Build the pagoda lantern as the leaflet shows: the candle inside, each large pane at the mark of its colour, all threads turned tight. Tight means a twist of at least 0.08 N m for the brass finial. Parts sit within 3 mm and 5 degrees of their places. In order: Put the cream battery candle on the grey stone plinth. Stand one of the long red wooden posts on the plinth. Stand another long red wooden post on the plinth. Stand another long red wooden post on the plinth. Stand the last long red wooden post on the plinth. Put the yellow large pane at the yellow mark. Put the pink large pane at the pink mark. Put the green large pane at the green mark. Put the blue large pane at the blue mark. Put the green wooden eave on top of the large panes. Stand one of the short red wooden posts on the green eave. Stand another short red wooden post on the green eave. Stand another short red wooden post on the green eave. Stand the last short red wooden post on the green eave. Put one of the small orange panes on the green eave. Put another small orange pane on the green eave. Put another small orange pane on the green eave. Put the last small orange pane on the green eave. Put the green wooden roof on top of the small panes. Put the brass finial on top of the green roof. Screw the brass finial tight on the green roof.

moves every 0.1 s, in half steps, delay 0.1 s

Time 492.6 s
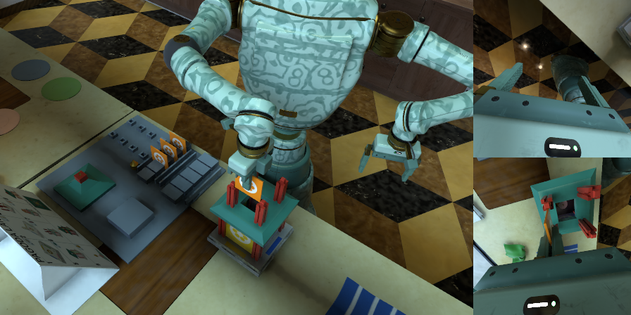C547 R517676389499600500560500580003e476625449 L614698419499600501403499524110e682639447

R500508500
R502506501
R502504501
hold
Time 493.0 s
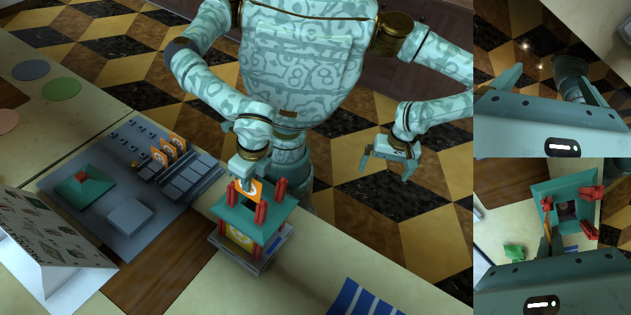C547 R517678389499600500560500580003e475626449 L614698419499600501403499524110e682639447

hold
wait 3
R501498503
hold
hold
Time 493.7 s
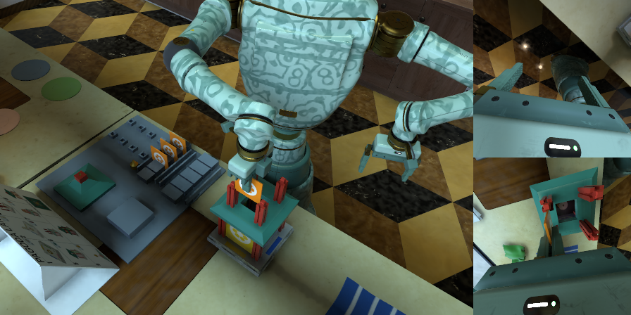C547 R518678390499600500560500580003e475626449 L614698419499600501403499524110e682639447

hold
R500514500
R500534500
R500554500
R500566500
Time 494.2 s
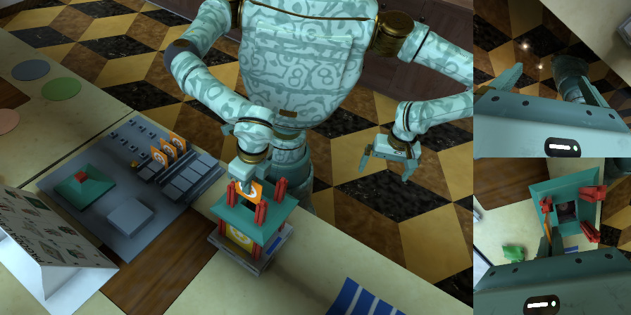C547 R518683389499600501560500580003e475630449 L614698419499600501403499524110e682639447

R499562502
R501550503
R501530503
R500514500499500502518
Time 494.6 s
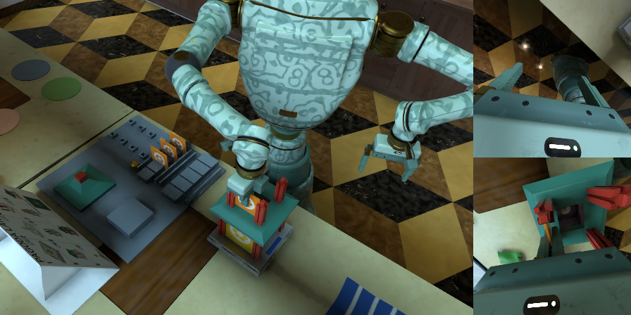C547 R518695390499600501560500580003e475637449 L614698419499600501403499524110e682639447

hold
hold
hold
hold
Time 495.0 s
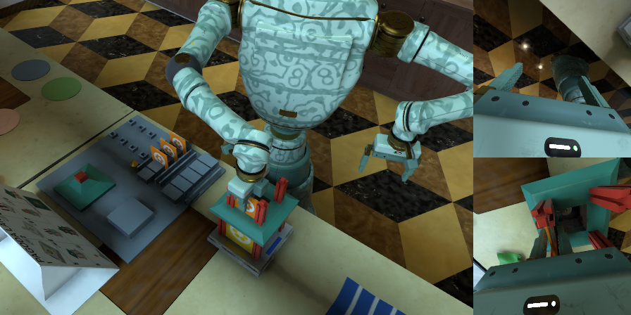C547 R518696389499600500560501580021e476637449 L614698419499600501403499524110e682639447

hold
R501482503
R501460503
R499436502
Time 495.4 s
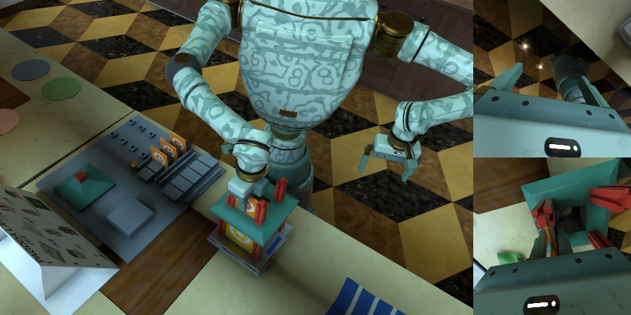C547 R518694390499600500560501580021e475635449 L614698419499600501403499524110e682639447

R498422503
R488412514501500498500
R474416531
R453446553
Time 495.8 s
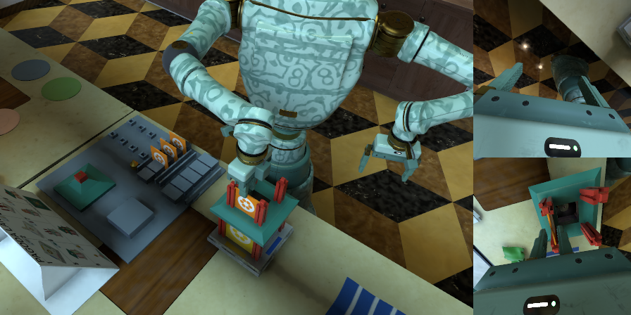C547 R517680391499600500560501580021e473627449 L614698419499600501403499524110e682639447

R437482570
R429512577
R429528577
R432540577
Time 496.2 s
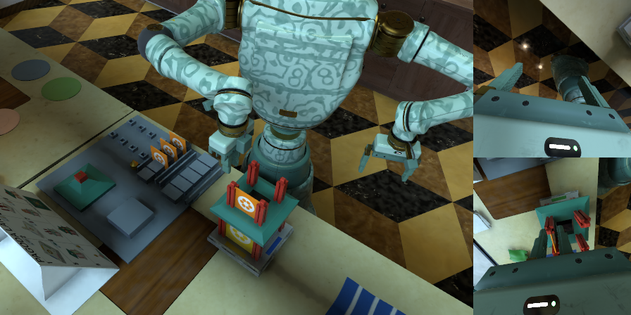C547 R505674404499600500560501580021e457623458 L614698419499600501403499524110e682639447

R435546576
R434550574
R435554572
R435556572
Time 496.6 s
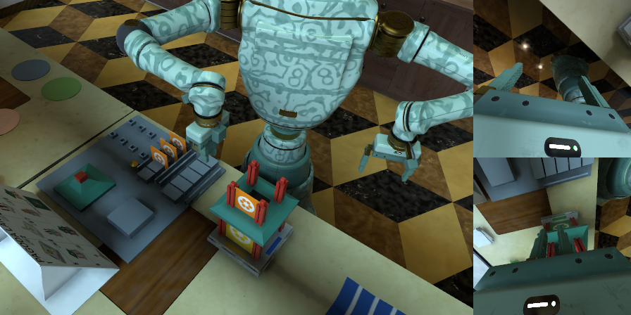C547 R491683419500600500560500580021e441629473 L614698419499600501403499524110e682639447

R438556571
R439556570
R438558569
R438560569
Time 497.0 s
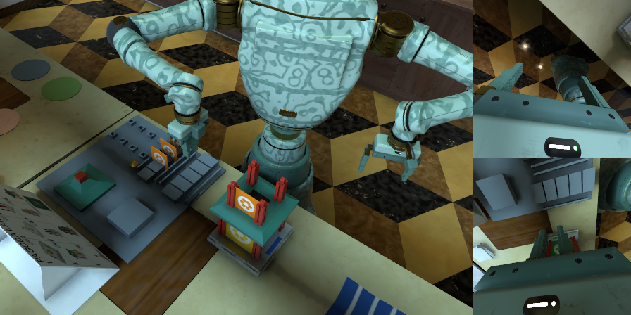C547 R478695434500600500560500580021e431635489 L614698419499600501403499524110e682639447

R440558568
R442558567
R440560565
R441562564
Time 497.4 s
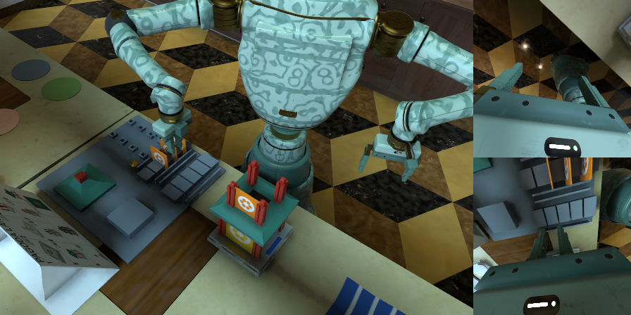C547 R465707448500600501560499580021e425639508 L614698419499600501403499524110e682639447

R444560563
R451552556
R459544545
R471530531
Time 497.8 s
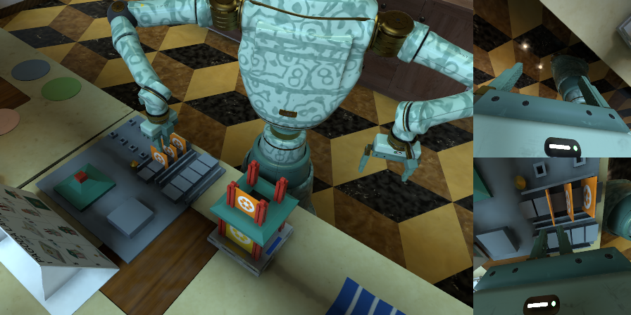C547 R452721462501600501560499580021e424639524 L614698419499600501403499524110e682639447

R481520521
R490508510
hold
hold
